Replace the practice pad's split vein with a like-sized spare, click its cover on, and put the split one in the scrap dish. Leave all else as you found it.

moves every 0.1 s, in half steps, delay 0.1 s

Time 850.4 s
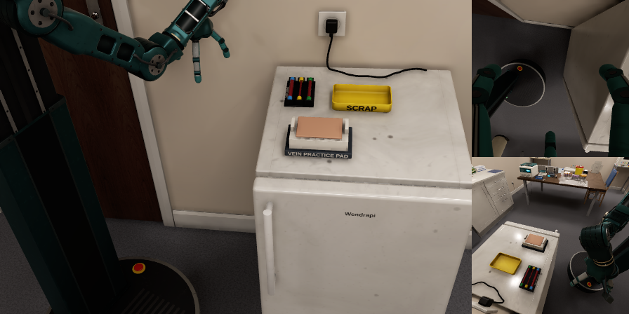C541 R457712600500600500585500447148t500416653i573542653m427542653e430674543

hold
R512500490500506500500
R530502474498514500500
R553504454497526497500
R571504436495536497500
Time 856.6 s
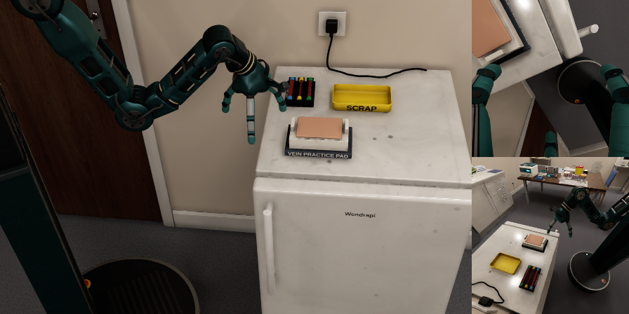C541 R493712535500600500413500451148t500416653i573542653m427542653e424692521

B500500569
B500500564
B500500558
B500500552
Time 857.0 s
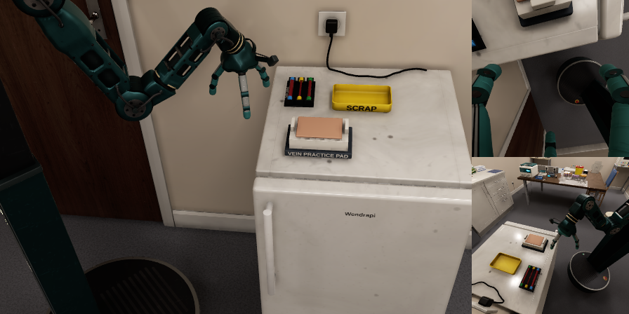C541 R485712558500600500425500434148t500416653i573542653m427542653e421692530

B500500547
B500500541
R502500498 B500500534
B500500526
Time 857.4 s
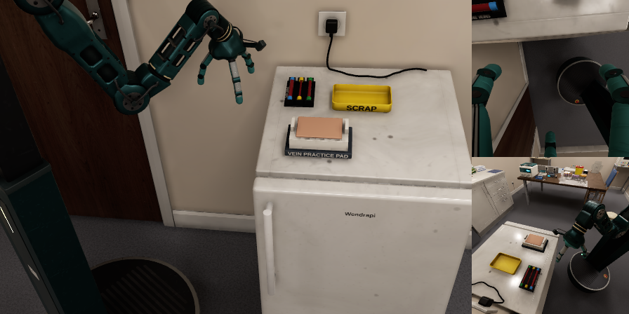C541 R478712572500600500434500425148t500416653i573542653m427542653e417692536

B500500519
B500500512
hold
B506500493
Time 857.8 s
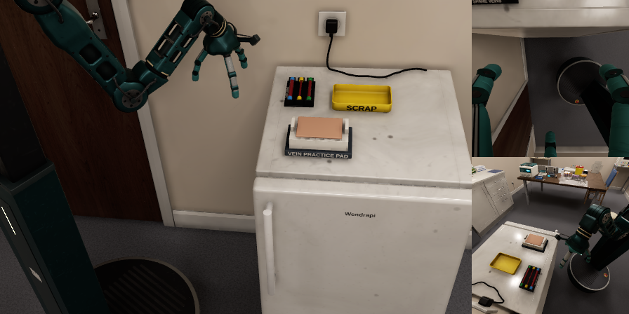C541 R475712576500600500437500423148t500416653i573542653m427542653e416692538

B516500478
R504502500 B527499463
B537498450
B545498441
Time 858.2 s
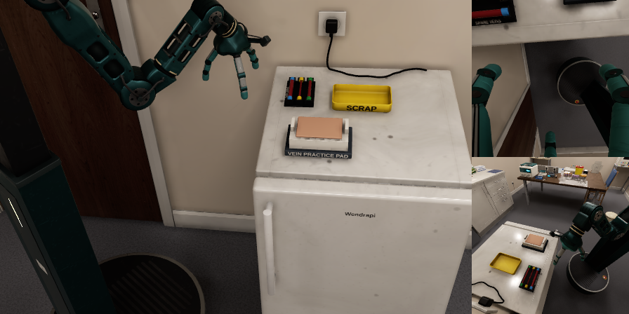C541 R488711573500600500429500429148t500416653i573542653m427542653e426692541

R506502502 B551497435
B554496429
R501500496 B554496428
B552497433
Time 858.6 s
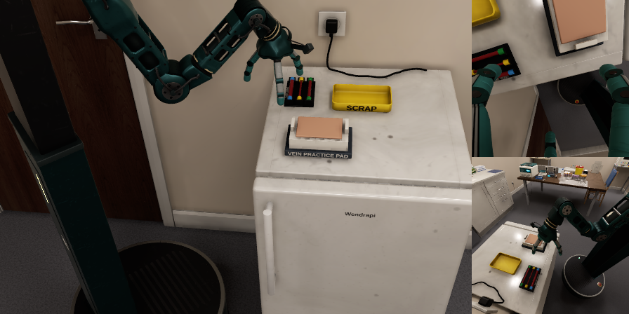C541 R517712563500600500416500446148t500416653i573542653m427542653e449692545

R499500498 B548497438
B542497445
B534498456
B524499471
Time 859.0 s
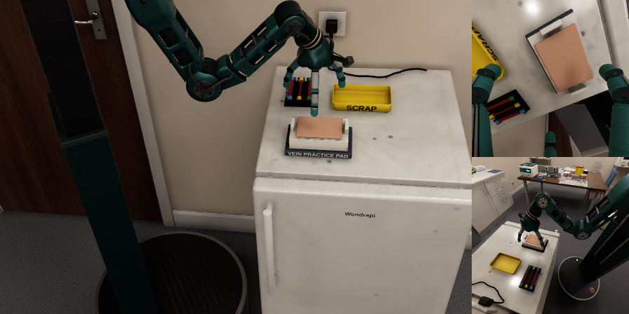C541 R539712550500600500408500461148t500416653i573542653m427542653e468692544

R496498500 B512499485
R492496502
R492496502
hold
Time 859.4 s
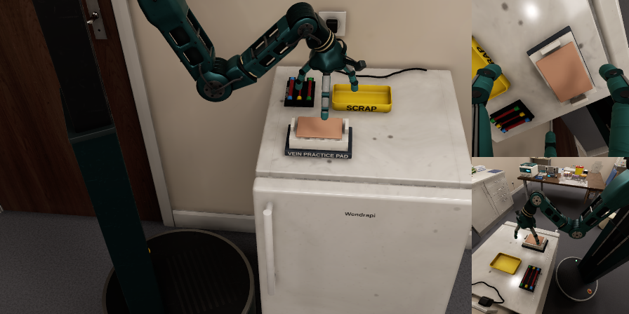C541 R541712549500600500407500463148t500416653i573542653m427542653e471692544

hold
hold
R503502501 B500500500
R494500501 B502500499
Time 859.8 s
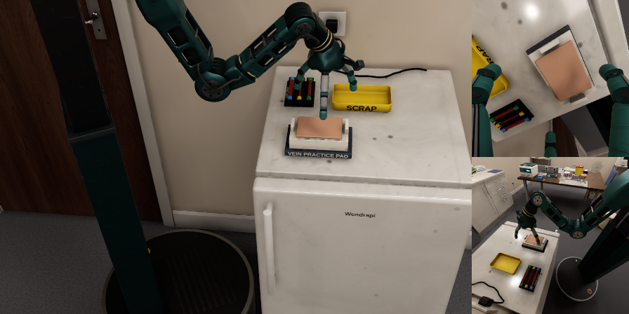C541 R541712549500600500407500463148t500416653i573542653m427542653e471692544

R485498501 B506500497
R482500500500498500500 B509500495
R484502499 B510500495
R487502500 B510500495
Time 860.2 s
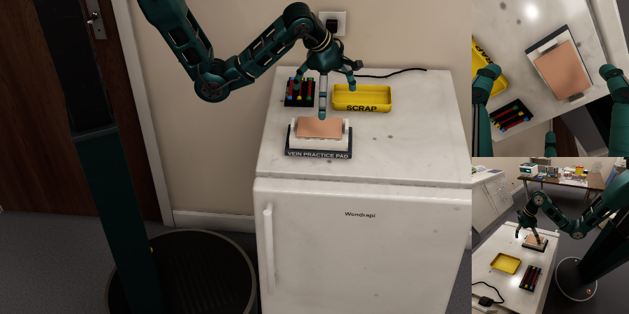C541 R541712548500600500407500464148t500416653i573542653m427542653e471693545

R489500501 B508500497
R492500502500498500500
R493498504
hold
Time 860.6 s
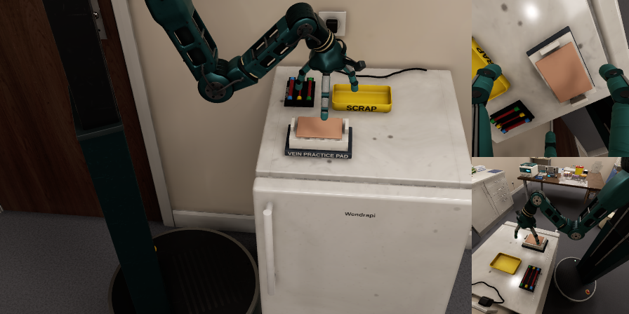C541 R541712549500600500407500464148t500416653i573542653m427542653e472694545

hold
hold
hold
R495524496
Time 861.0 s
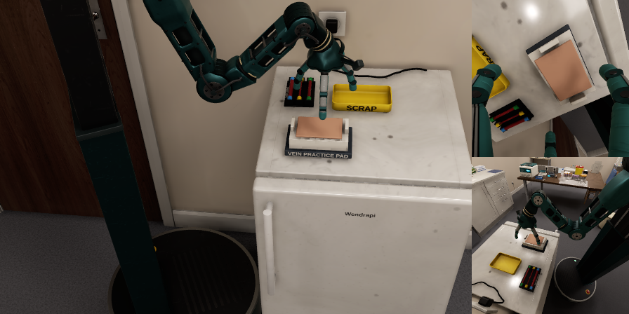C541 R541712549500600500407500464148t500416653i573542653m427542653e472694545

R489548492
R486564491
R488572490500502500500
R493570495
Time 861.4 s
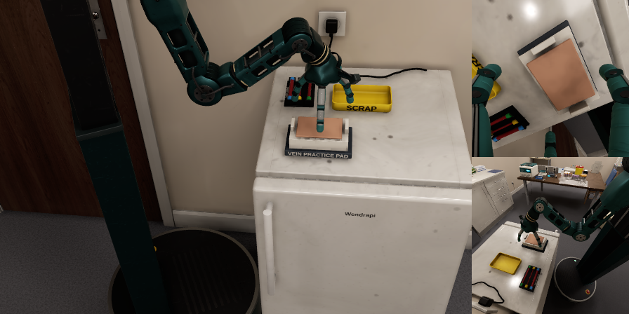C541 R538725547500600500407500464148t500416653i573542653m427542653e463696545

R497562499
R501552502
R501538502
R498520501
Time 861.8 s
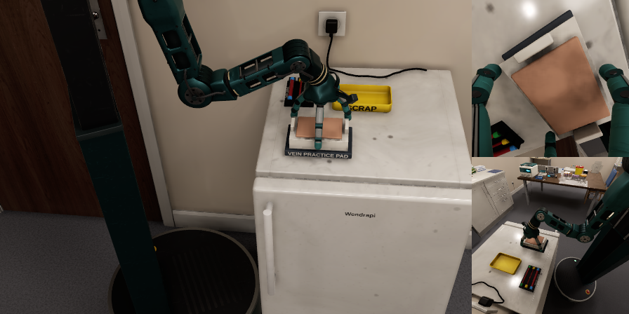C541 R538736547500600500407500464148t500416653i573542653m427542653e459697546

hold
R500500500
hold
Rt500503500i498499500m502499500
Rt500508500i493496500m507496500
Rt500512500i490494500m510494500
Rt500510500i490494500m509495500
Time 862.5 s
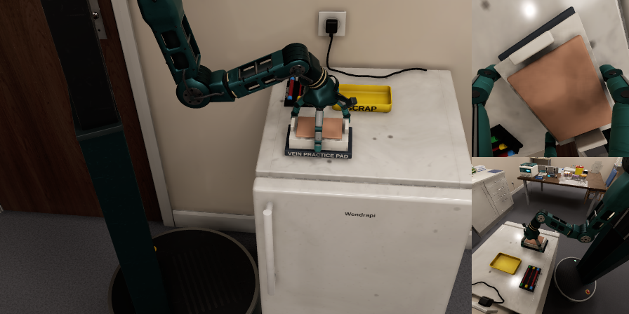C541 R538737547500600500407500464140t500422653i568539653m432539653e459697546

Rt500507500i502501500m509495500
Rt500505500m509495500
Rt500505500m509495500
Rt500506500m499501500
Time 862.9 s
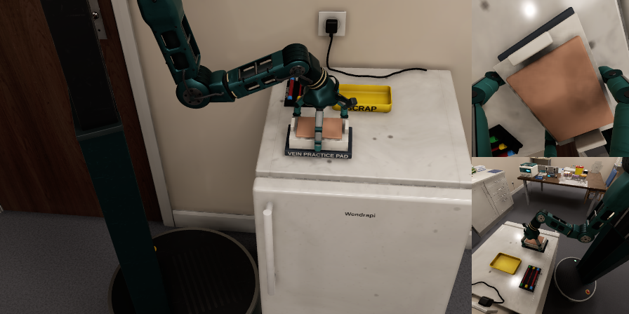C541 R538737547500600501407500464125t500432653i569540652m443533653e459697546

Rt500506500
Rt500506500
Rt500513501i474485505m526485499
R499500498t500532497i448470498m550471488
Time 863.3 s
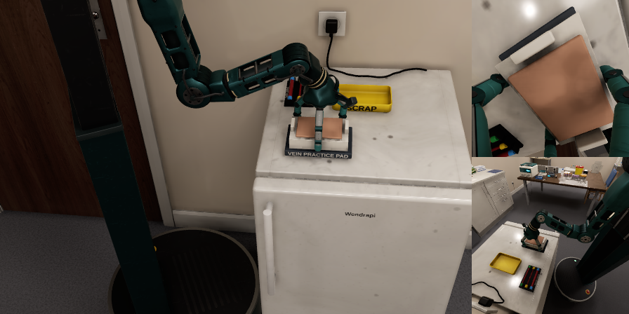C541 R538737547500600500407500464123t500437653i569540653m442533653e459697546

Rt500548490i429459485m562464472
R500496496
R498490492t500539490m554469474
R499484489t500535490i428458486
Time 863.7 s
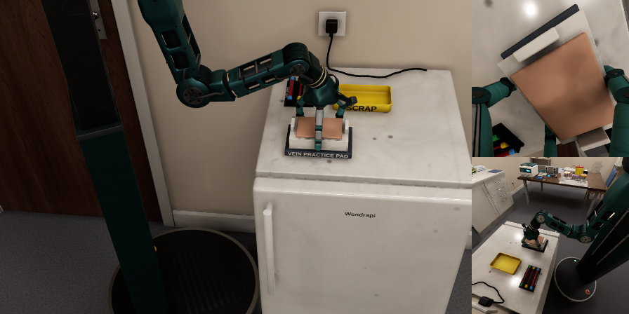C541 R538737548500600501407500464105t500449653i570540652m456526653e459697546

R499478489t500535490m551471474
R498480492t500531492i430460489m547474478
R500480491t500523495i438464495m540478484
R500474496t500511499i446469501m531485491
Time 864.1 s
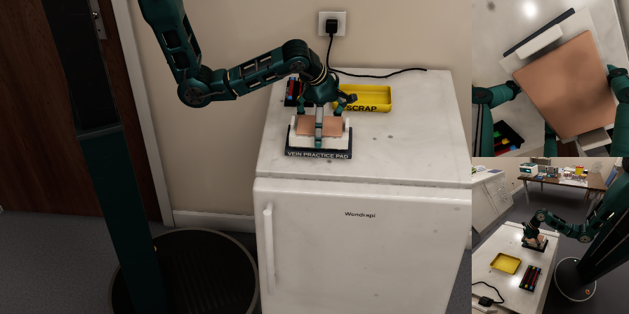C541 R538733547500600501407500464101t500455652i572542651m459524653e460697545

R503460496t500504500i455475504m523490495
R515444494t500496501i465480506m515496498
R533438490t501489501i475486506m506503499
R561456482t501483500i485492505m497508500
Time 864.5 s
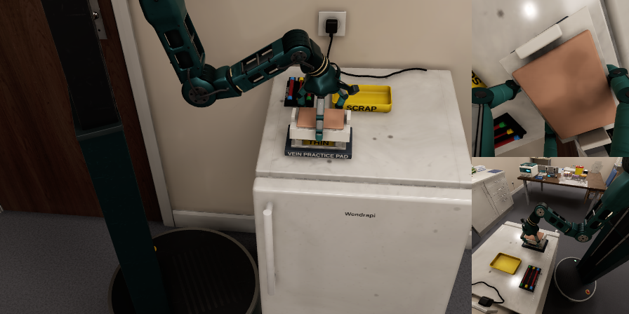C541 R540724546500600500407500464104t500451654i572542651m457525653e467695545

R586482475t501485499i488494504m495507500
R600496471t500504500i475486505m512493499
R602500470t500528498i452473501m535480491
R598498472t500546490i430460487m554469475
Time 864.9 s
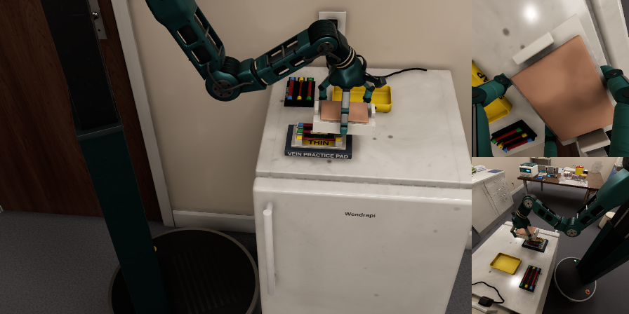C541 R559720541499600500407499464114t500439654i569540652m453527653e485687541

R598498472t500544489i428459486m553469474
R595504471
R590516474t500528492i426458488m547473475
R567540481498498496500t500518496i432461495m538478483
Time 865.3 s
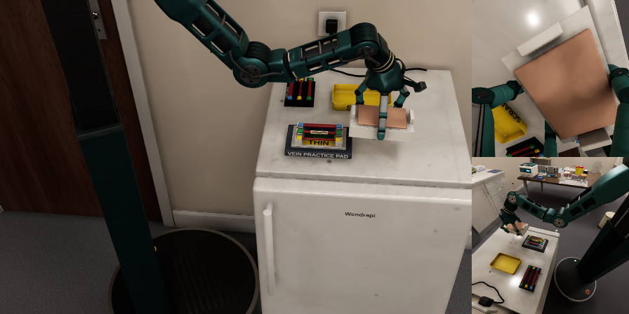C541 R580721534499600501407499464097t500458652i574543650m462522653e502674537

R541560488t500511498i441466500m531483488
R515560494t500504500i450472504m523488493
R504544498t500497501i460478506m515494497
R498524501t500490501i470483507m506500499
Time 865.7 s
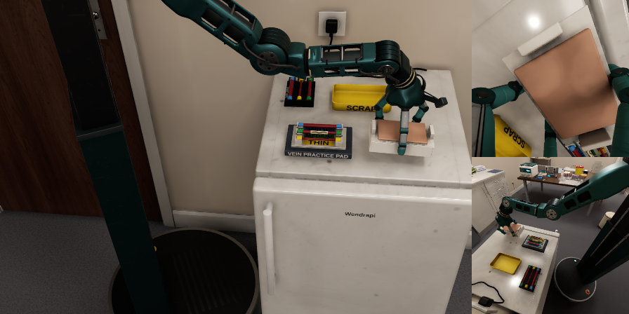C541 R588733532499600500407500463099t500456653i574543650m461522653e507669536

R499508498t500483500i480490506m497505500
Rt500483500i486492505m494507500
R500500500t500488500i490494504m493504500
Rt500505500i477487505m509495499
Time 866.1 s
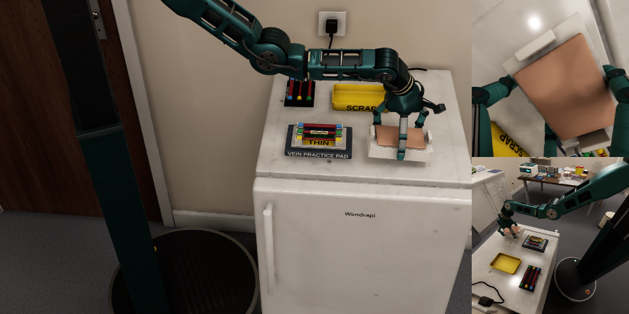C541 R588735532500600500407500464114t500438654i571541652m454527653e506669536

R499498503t500527498i455474502m532481492
R499504503499502498500t500545491i432461489m552470477
R499516503498504492500t500544489i428458486m553470474
R501522502499504489500
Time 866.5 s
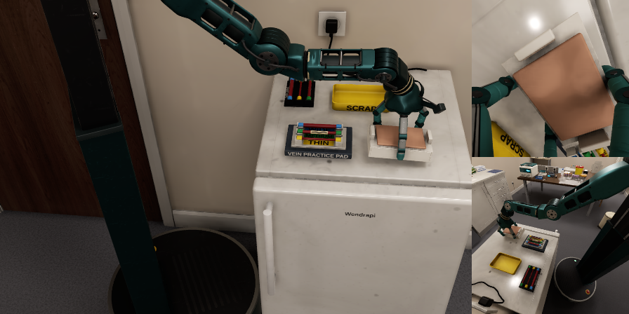C541 R588736532502600500407501465102t500452653i572541651m459524653e505671537

R501520502499504489500t500529491i426458488m546473475
R501518502498504492500t500519495i433461494m539478481
R500518500t500512498i441466500m532482488
R500512500t500505500i451472503m524487493
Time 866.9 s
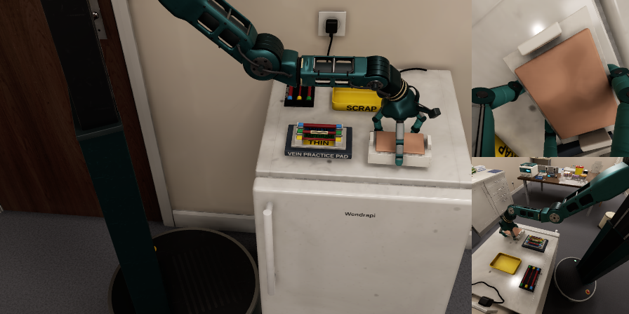C541 R588741532508600499406507467098t500457652i573542650m461522653e502674538

Rt500498501i460478506m516493497
Rt500491501i471484506m507498499
Rt500484501i481490506m498504500
Rt500483500i486493505m494506500
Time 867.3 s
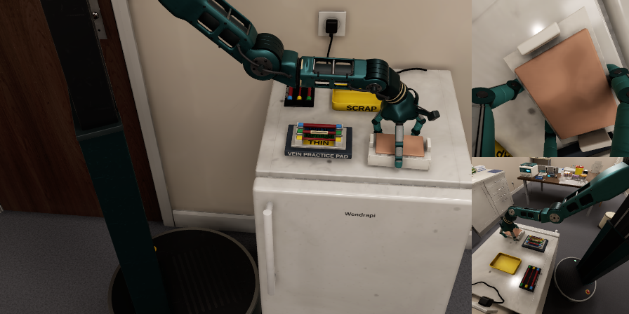C541 R588741532508600499406507467105t500450654i573542651m459524653e503674537

Rt500497500i494497502m499502500
R499502503t500512499i502501499m505497500
R501502502t500512500i503502499m505497500
Rt500507500i503501500m503498500
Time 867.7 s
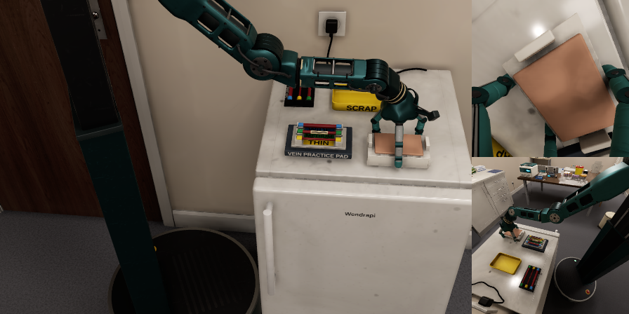C541 R588742533508600499406507467110t500446654i574543650m456525653e503674538

R500498496t500502500i501501500m499500500
R499498494t500499500i501500501m498501500
R500490496t500488499i499499502m489506500
R499472498t500476498i497498503m481511499
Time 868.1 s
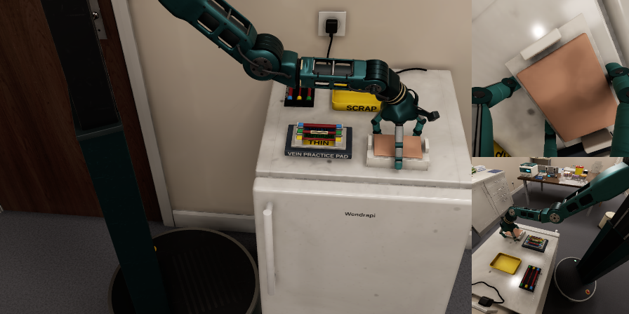C541 R588742532508600499406507467112t500447654i578545650m456525653e502674537

R499454498t500476498i496498502m479512499
R500442500t500481499m482511499
R500444500t500489500m487507499
R500456500
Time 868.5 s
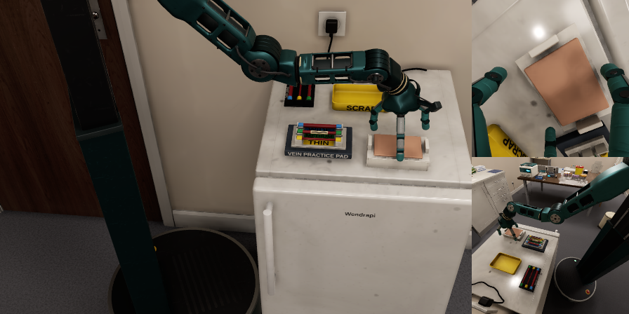C541 R588731532509600498406508467147t500419652i574542652m432540653e501675537

R500474500
R500490500
hold
hold
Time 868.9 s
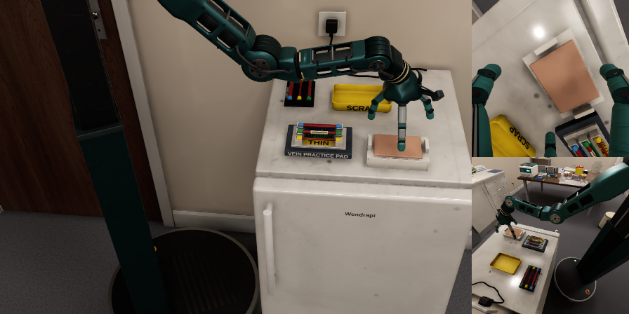C541 R588726532508600498406507467148t500416652i573542652m427542652e502675537

R479494504t500504500i497498500m504498500
R460486510t500509500i492496500m508495500
R447484511t500512500i490494500m511494500
R446484512t500510500i490494500m511494500
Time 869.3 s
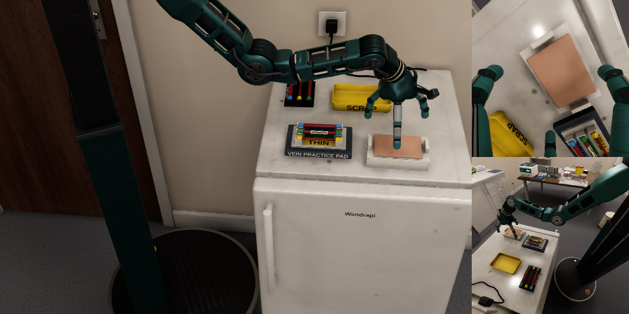C541 R583724533509600498406508467138t500423653i567539653m433538652e495680539

R446486512t500507500i490494500m511494500
R447488511t500505500i490494500m511494500
R447490511499498503500t500505500i490494500m511494500
R447490511500498504500t500506500i490494500m511494500
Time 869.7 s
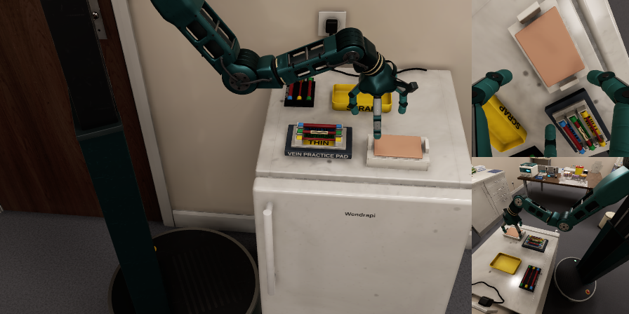C541 R571721535509600498406508467111t500433653i555532653m447531652e486687540

R449490511500500504500t500508500i490494500m511494500
R454492511499500503500t500509500i490494500m511494500
R457494509497500504500t500509500i490494500m510494500
R459496508t500509500i490494500m510494500
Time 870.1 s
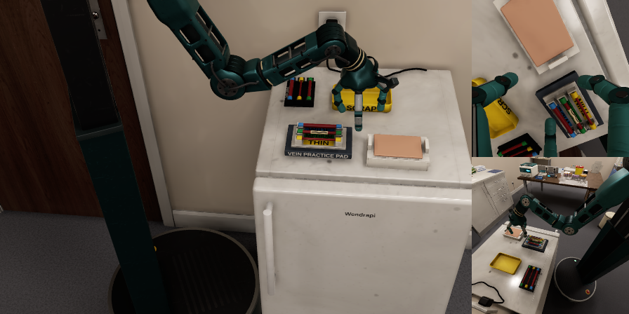C541 R560719538507600498406506466085t500443653i542525653m460523652e479691542

R457498509498498505500t500508500i489494500m510494500
R457498509498498505500t500510500i489494500m510494500
R458496510498498505500t500512500i489494500m510494500
R458498510498500505500t500512500i489494500m510494500
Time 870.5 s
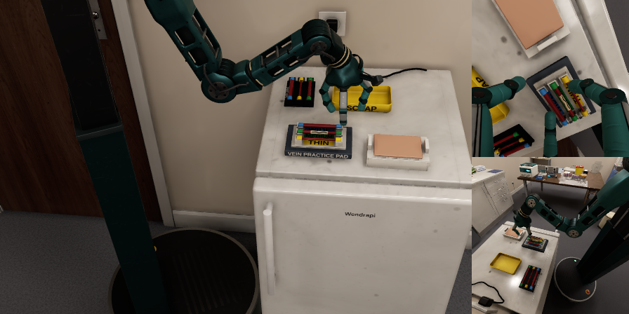C541 R550719539504600496406502465058t500455653i530517653m472516652e473693543

R458500510498500505500t500513500i490494500m506497500
R457500509497498506500t500513500i495497500m504497500
R462500509t500513500i496498500m503498500
R466500509497498504500t500502499i496498499m504498499
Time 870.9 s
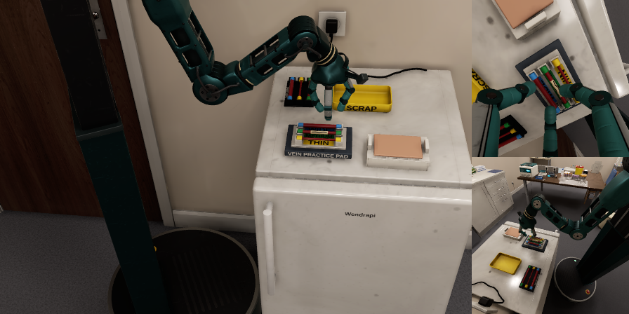C541 R541718542500600494407498465033t500471653i520511653m480512652e467695545

R479500504t500503498i493496497m507496498
Rt500502500i499500500m499500500
Rt500505499i497498499m502499499
Rt500504499i498499499m502499499
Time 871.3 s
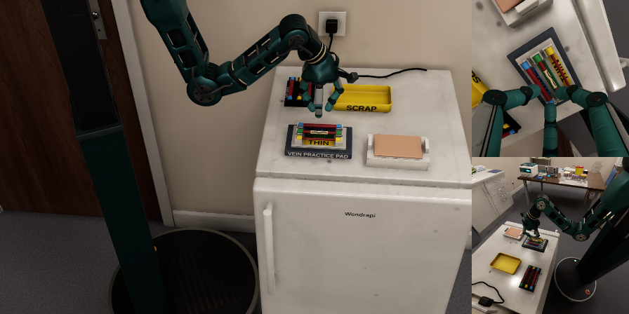C541 R537718542499600493407497464024t500476652i516509652m484509652e466696545

R500502500t500501501i499499501m501500501
R500518500502502499500t500502501m501499501
R502538499503502501500t500503501
R501552497t500501500i499500500m501500500
